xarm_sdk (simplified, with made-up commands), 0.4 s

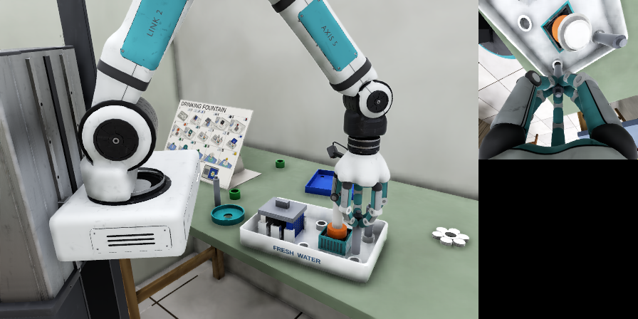R 501 68 127, 0 0 -100, 83 -56 0, 13, tips 0 -14 145, 13 -4 145, 9 11 145, -9 12 145, -14 -4 145. Base. Camera 256 -591 506, 0 94 -34, 100 -2 -4
arm.set_servo_cartesian([501.3, 67.6, 127.2, 179.9, -0.2, 56.2])
arm.set_gripper_position(67)
arm.move_thumb(0.0, -13.9, 144.8)
arm.move_index(12.9, -4.5, 145.4)
arm.move_middle(8.6, 11.3, 145.1)
arm.move_ring(-8.8, 11.8, 145.0)
arm.move_little(-13.9, -4.3, 144.9)
base.move(0.0, 0.0, 0.0)

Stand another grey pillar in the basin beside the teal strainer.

arm.set_servo_cartesian([500.6, 66.9, 120.5, 179.9, -0.2, 56.2])
arm.set_gripper_position(90)
arm.move_thumb(0.0, 9.8, 127.9)
arm.move_index(-20.1, 5.5, 117.8)
arm.move_middle(-10.4, -16.8, 117.6)
arm.move_ring(12.6, -15.3, 118.1)
arm.move_little(18.0, 7.3, 118.0)
base.move(-0.1, 0.1, 0.0)
